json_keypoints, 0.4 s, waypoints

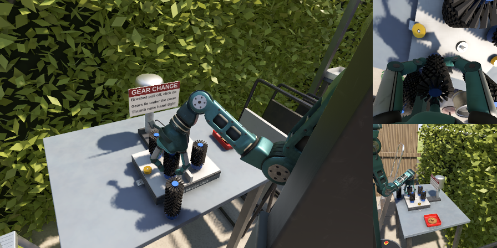R 98 378 95, 0 2 -100, 66 -75 -1, 42, tips 0 -28 151, 26 15 151, -26 15 151. Base. Camera -390 206 624, 79 22 -57, 33 -94 10
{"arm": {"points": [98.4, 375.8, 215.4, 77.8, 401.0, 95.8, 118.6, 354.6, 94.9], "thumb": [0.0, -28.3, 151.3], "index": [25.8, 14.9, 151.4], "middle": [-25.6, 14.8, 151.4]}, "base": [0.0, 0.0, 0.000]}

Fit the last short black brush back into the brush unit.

{"arm": {"points": [98.3, 375.7, 189.4, 82.7, 395.3, 69.7, 113.4, 360.3, 69.0], "thumb": [0.0, 3.5, 134.2], "index": [-13.1, -7.0, 125.4], "middle": [12.4, -7.7, 124.4]}}
